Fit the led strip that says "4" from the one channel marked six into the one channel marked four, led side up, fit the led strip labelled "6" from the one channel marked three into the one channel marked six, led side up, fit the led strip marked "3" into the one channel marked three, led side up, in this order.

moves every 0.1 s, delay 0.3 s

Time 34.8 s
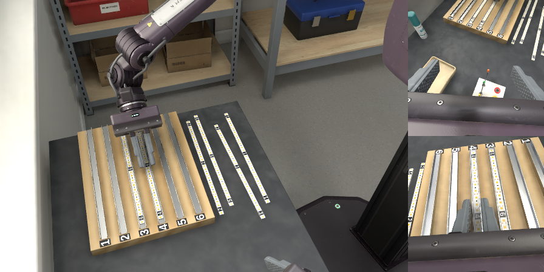C548 R462675390525559423404502471015e513593466 L508644309447560560578505563110e621581273

R505505502
R502505500
R501503500
hold
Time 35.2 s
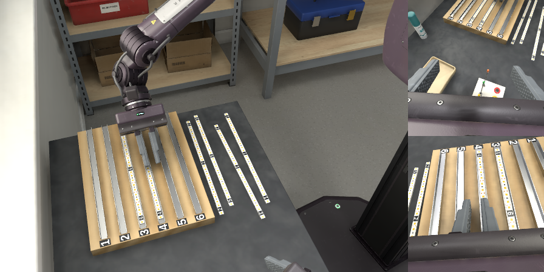C548 R465675391525559424405502470015e514593469 L508644309447560560578505563110e621581273

hold
R502493501
R501486501501500500500
R498480504503500501500
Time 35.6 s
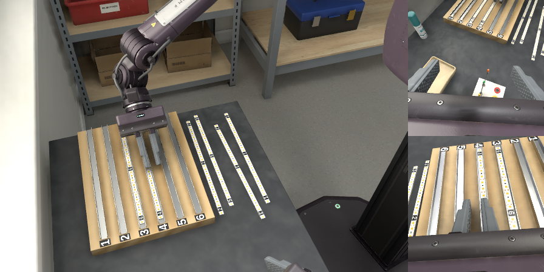C548 R465676390526559424405502470015e514593468 L508644309447560560578505563110e621581273

R496481509507500503500
R491487514511500504500
R487495517515500505500
R485499519517500505500
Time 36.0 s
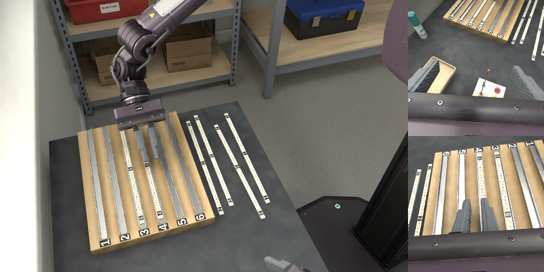C548 R464672391525561425405503470015e514590471 L508645309447560560578505563110e621581273

R485499521518500506500
R485499521518499506500
R485499521518499506500
R485499521518500506500
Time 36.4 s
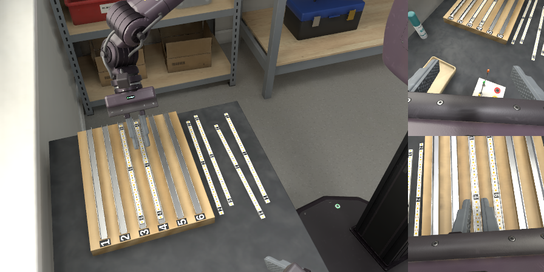C548 R457669400519579442404502471015e512582468 L508644309447560560578505563110e621581273

R485499521518500506500
R485499521517500505500
R485500521517500505500
R485500522518500506500
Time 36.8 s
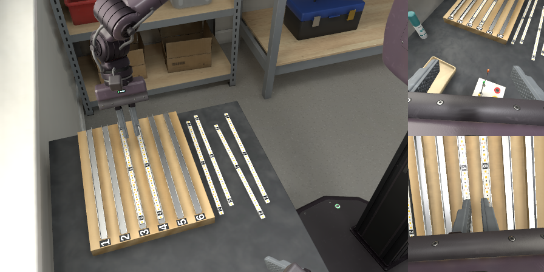C548 R450669409512593465404501471015e510575461 L508644309447560560578505563110e621581273

R486500522518499506500
R486500521517499506500
R487502520516500506500
R490507517513500504500
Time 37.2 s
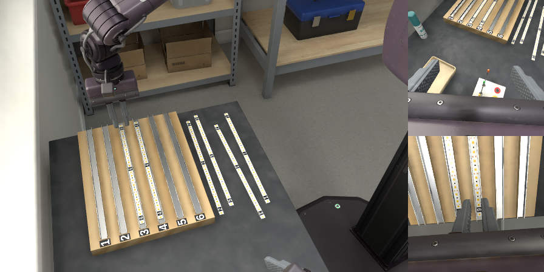C548 R443669418504599490404501471015e509573450 L508644309447560560578505563110e621581273

R494512514508500503500
R498512510
R500509507501500501500
R502505503
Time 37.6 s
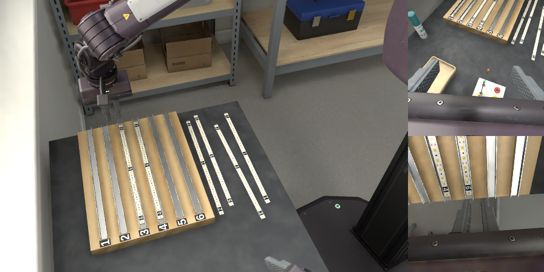C548 R437671426497599511405501470015e509576439 L508644309447560560577505563110e621581273

R503501501
hold
hold
hold
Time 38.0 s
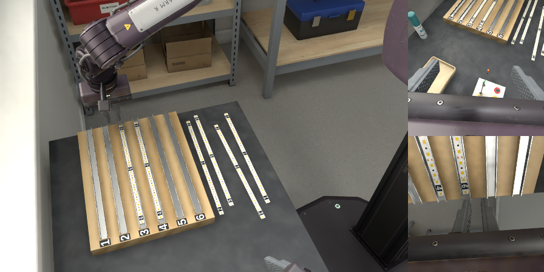C548 R436675428496599513405500470015e509580437 L508644309447560560578505563110e621581273

hold
R503499502
R504499502
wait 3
R503502503
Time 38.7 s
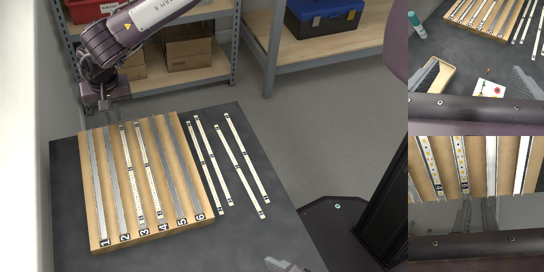C548 R436675428496599513405500470015e509579438 L508644309447560560578505563110e621581273

R502506504
R502508503
R503507500
R504503497
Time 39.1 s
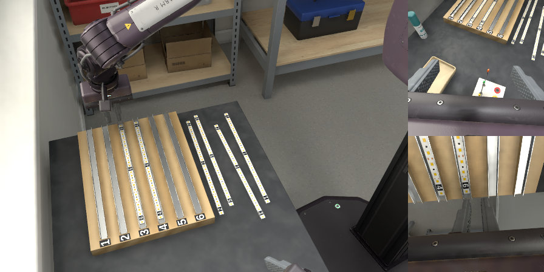C548 R436676429496599513405500470015e509580438 L508644309447560560578505563110e621581273

R505501494
R506500492
R506499491
R506499491
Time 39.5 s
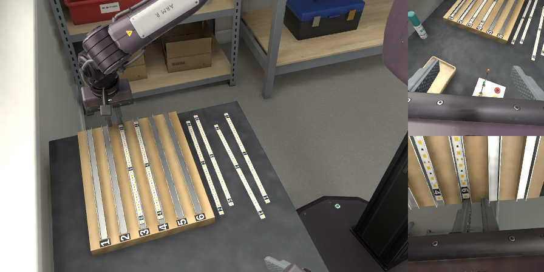C548 R436679428496599513405500470015e510582437 L508644309447560560578505563110e621581273

R506499490
R507499490
R506499490
R506499491
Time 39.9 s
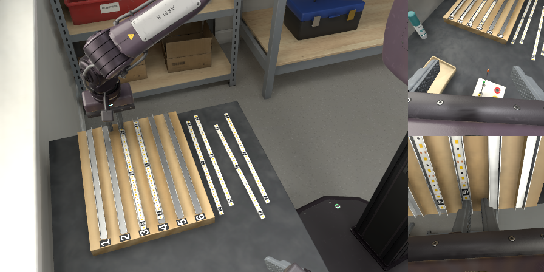C548 R437679424496599513405500470015e510582435 L508644309447560560578505563110e621581273

R506499490
R506499490
R506499490
R506499490
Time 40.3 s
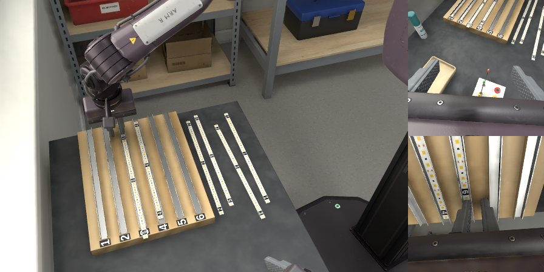C548 R439679419496599513405500470015e510581433 L508644309447560560578505563110e621581273

R506499490
R506499490
R506499490
R506499491
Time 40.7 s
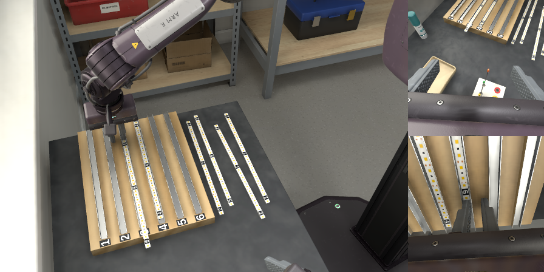C548 R440679414496599513405500470015e511581431 L508644309447560560578505563110e621581273

R507499490
R507499489
R507499488
R506499488
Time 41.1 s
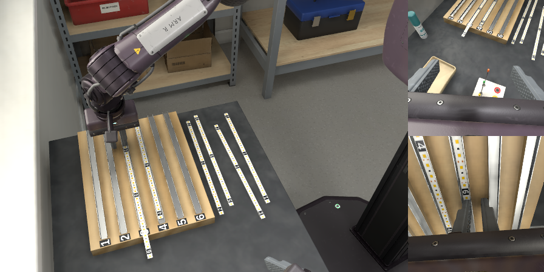C548 R442679409496599513405500470015e511581428 L508644308447560560578505563110e621581273

R507499488500500501500
R507499488
R506499488499500501500
R507499488
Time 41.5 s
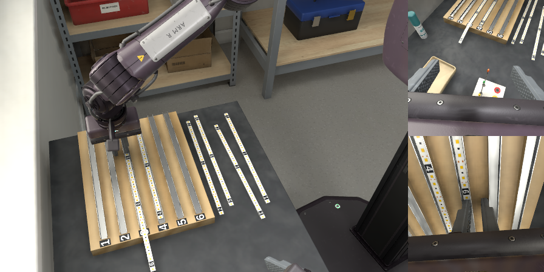C548 R444679403496599513405500470015e512582425 L508644308447560560578505563110e621581273

R507499488
R507499488500500501500
R507499488
R506499489
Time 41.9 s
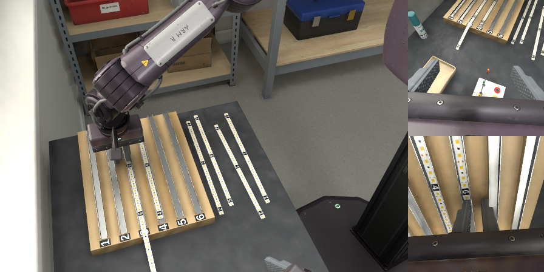C548 R446679397494599512405498470015e513581422 L508644309447560560578505563110e621581273

R506499489
R506499491499500501500
R505499495
R503497502
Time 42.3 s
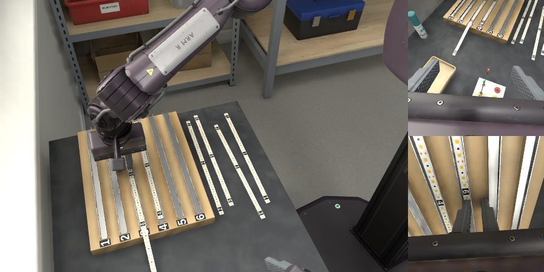C548 R447678391494599513405498470015e514582418 L508644308447560560578505563110e621581273

R501496507e501506499
R500489509e500503502
R501483508
R505484498495500498500
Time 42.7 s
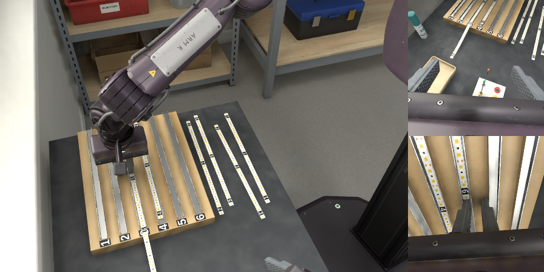C548 R448678388493599512405497470015e515582418 L508645308447560560578505563110e621581273

R509489488489500496500
R512494480486500495500
R512496476484500495500
R513498474482500494500
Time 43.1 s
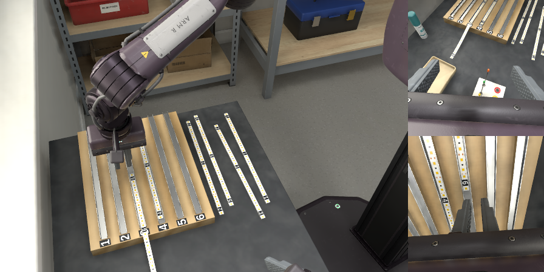C548 R449672388495600507405497470015e513579422 L508644308447560560578505563110e621581273

R513498473482500494500
R513498473482500494500
R512498473482499494500
R512498474482499494500
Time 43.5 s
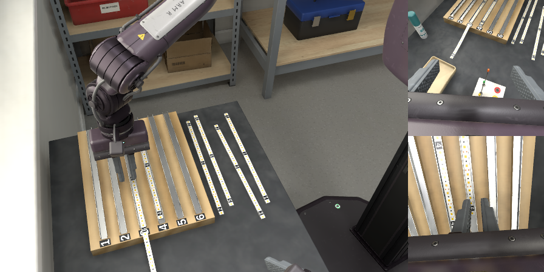C548 R452671378502599486404497471015e510577431 L508644308447560560578505563110e621581273

R512498474482500494500
R513498474482500494500
R513498474482500494500
R512498475483500494500
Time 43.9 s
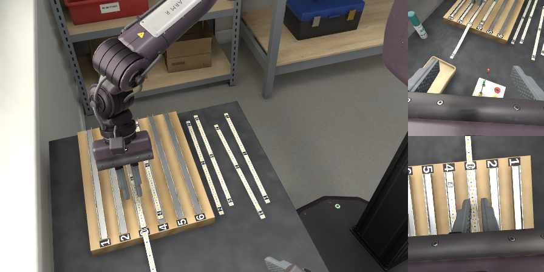C548 R457670366511591460405498470015e510581437 L508644308447560560578505563110e621581273

R510499477484500495500
R509501481486500496500
R507503488489500496500
R505506494494500498500
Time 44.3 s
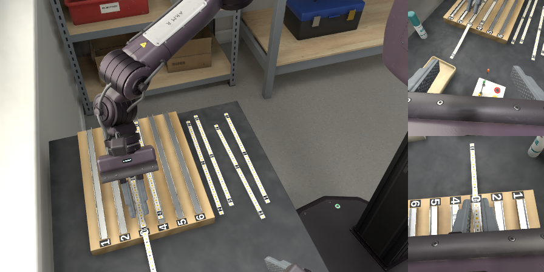C548 R462670353520574436404500470015e510589440 L508644309447560560578505563110e621581273

R503507498
R502504500499500500500
hold
R502499501
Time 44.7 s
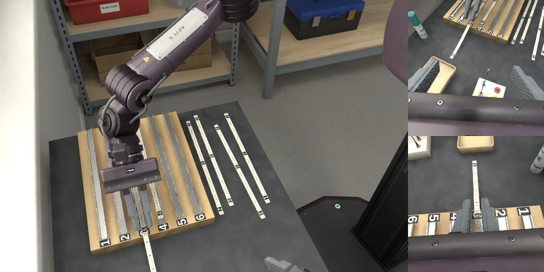C548 R464672348523565427405500470015e511595438 L508644308447560560578505563110e621581273

hold
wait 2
R501499501
hold
R501499501
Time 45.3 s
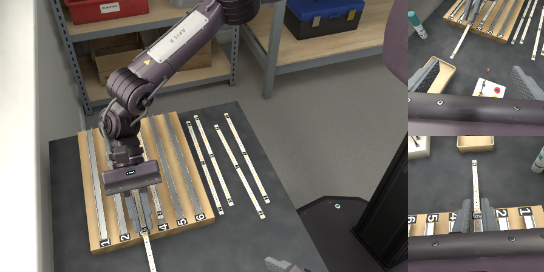C548 R465673348523564427405500470015e512596438 L508644308447560560578505563110e621581273

hold
hold
R502502501
R503505500
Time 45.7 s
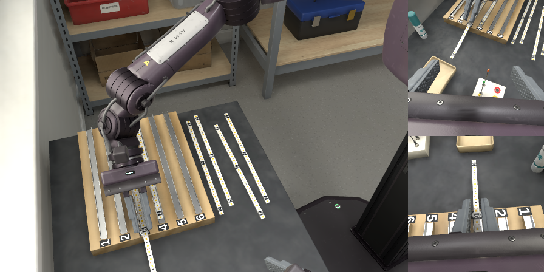C548 R464673348523564427405500470015e512596437 L508644308447560560578505563110e621581273

R503506500
R503506501
R502506502
R502504502
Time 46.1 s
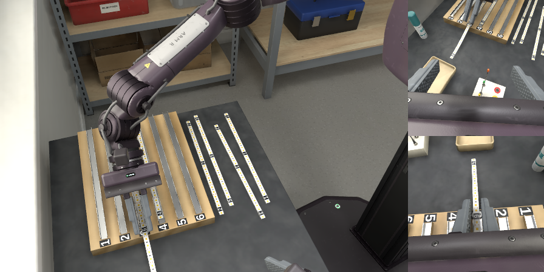C548 R464675347523564427405500470015e512597436 L508644309447560560578505563110e621581273

R502501501
hold
hold
R502499501500500500485
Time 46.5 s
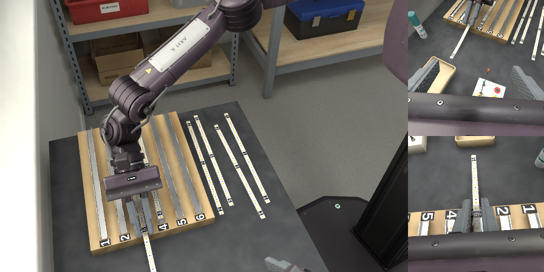C548 R465678347523564427405500470015e513598435 L508644308447560560578505563110e621581273

hold
hold
hold
hold
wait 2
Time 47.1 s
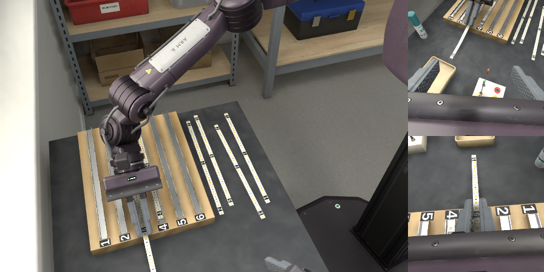C548 R465677347523564427405500470009e513598434 L508644308447560560578505563110e621581273

hold
R502495501
R502489501
R502483502
R502478502
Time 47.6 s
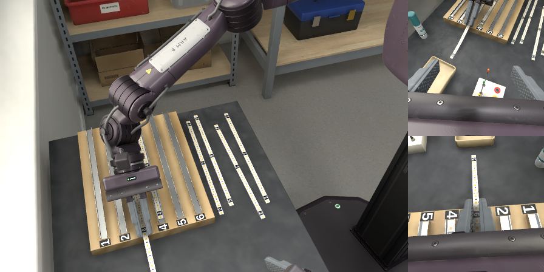C548 R465677347523564427405500470009e513598434 L508644308447560560578505563110e621581273

R502469502
R502461501
R502459501
R502458502
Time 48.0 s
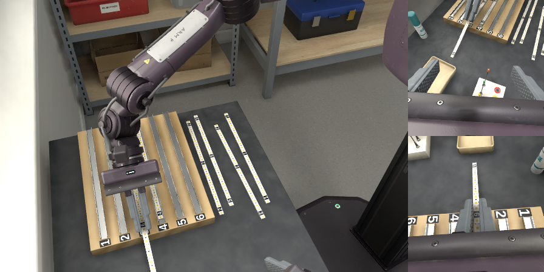C548 R465671347523564427405500470009e511595439 L508644308447560560578505563110e621581273

R504459509
R507464518
R512479532499500499500
R516493544498500499500
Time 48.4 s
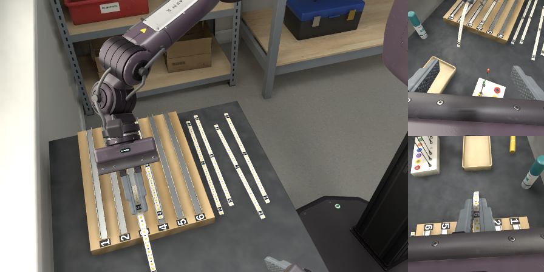C548 R465654347523564427404500470009e509586446 L508644309447560560578505563110e621581273

R518501550498499499500
R518502550498499499500
R518503548498499499500
R517503545
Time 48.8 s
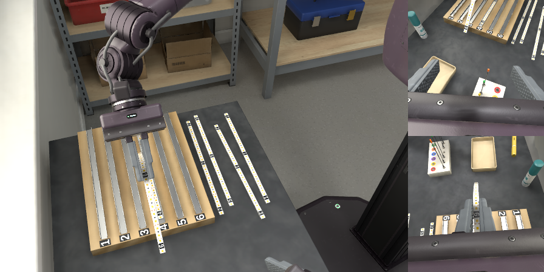C548 R468644357522564426404500471009e511582463 L508645308447560560578505563110e621581273

R515503540499500499500
R513502535498500499500
R510501528
R508501521
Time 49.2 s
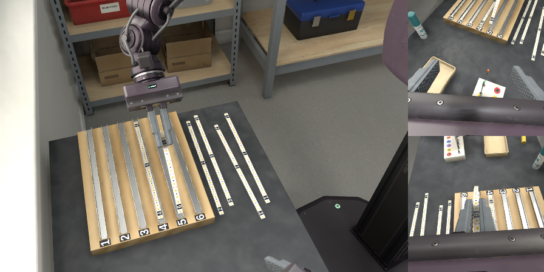C548 R476645381523561425405500470009e518582483 L508644309447560560578505563110e621581273

R506501514
R505500508
R503500504
hold
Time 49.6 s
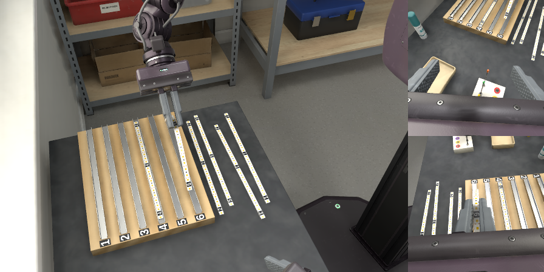C548 R480646394524560423404500470009e525582492 L508644309447560560578505563110e621581273

hold
hold
hold
hold
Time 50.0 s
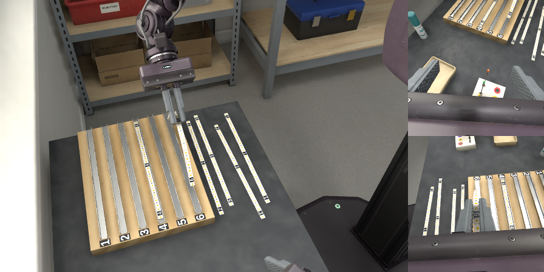C548 R481647396524560423405500470009e526582494 L508644309447560560578505563110e621581273

R501499499
hold
hold
R501499500
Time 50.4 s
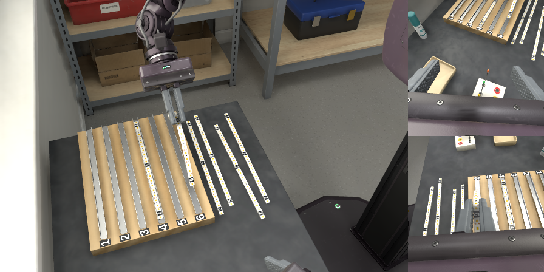C548 R481647396524560424405500470009e526582494 L508644309447560560578505563110e621581273

hold
R501500500
R501503500
R501507500
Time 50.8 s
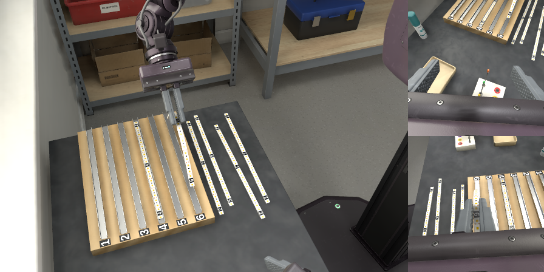C548 R481647396524560424405500470009e526582494 L508644309447560560578505563110e621581273

R501510500
R501512500499500501500
R501513500
R501513501
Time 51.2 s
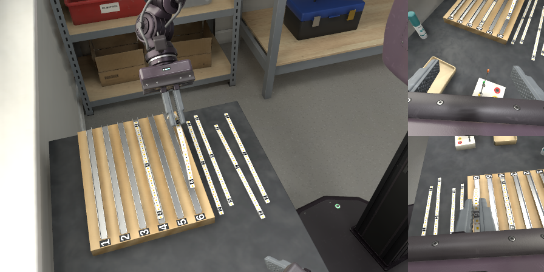C548 R481648396524560424405500470009e525582493 L508644309447560560578505563110e621581273

R501513501
R501514500
R501517499
R502521500
